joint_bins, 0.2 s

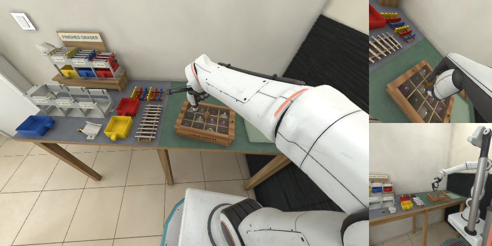R joints -29 -13 121 -35 47 15, 503 193 141, 0 -12 -99, 98 21 -2, 5, tips 22 48 176, 22 84 178, 9 64 89, -14 61 79, -31 59 72. Torso joints 373. Base. Camera 16 169 614, 63 10 -77, 16 -99 0

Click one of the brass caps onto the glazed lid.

160 114 140 154 118 89 0 128 128 128 128 128 128 128 128 128 128 128 128 128 128 128 128 128 128 128
